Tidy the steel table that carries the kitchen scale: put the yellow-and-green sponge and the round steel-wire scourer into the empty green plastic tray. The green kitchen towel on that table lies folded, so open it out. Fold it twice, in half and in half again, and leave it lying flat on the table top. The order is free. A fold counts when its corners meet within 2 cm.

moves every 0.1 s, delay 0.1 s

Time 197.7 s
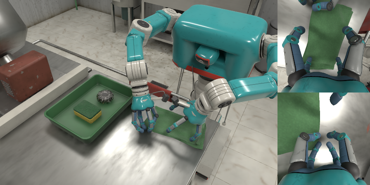C541 R507663388516585449411491455026t500480623i520500623m500520623r482500623e501619488 L539660389464589527450457575115t500565623i565500623m500437623r435500623e622622408

Rr490500503 L507500497m500496500
Rr489500503 L508501497
L508501497m500494499
L508501497
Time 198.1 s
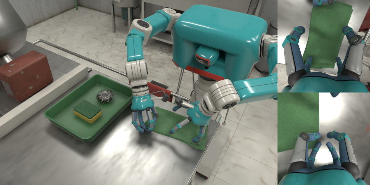C541 R507663388516585449411491455026t500480623i520500623m500520623r482500623e501619488 L542660388464589527450457575113t500565623i565500623m500438625r435500623e625623406

Lm500492498
Rr488500503 L503501499m500492497
Lm500491497
Lm500490497
L502500499m500490497
Rr488500504 Lm500490497
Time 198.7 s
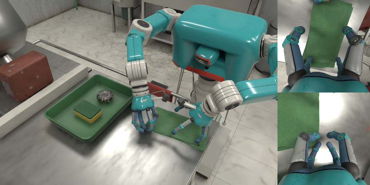C541 R507663388517585449411491455026t500480623i520500623m500520623r481500623e501619488 L543660388464589527450457575114t500565623i565500623m500437624r435500623e627623406

Lm500490497
L504501498
L506501497m500492497
Rr487500503 L507501497
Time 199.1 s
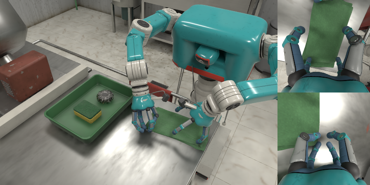C541 R507663388517585449411491455026t500480623i520500623m500520623r481500623e501619488 L544660387464589527450457575117t500565623i565500623m500434623r435500623e627623405

L507501498m500493498
L505501498
hold
Lm500494498
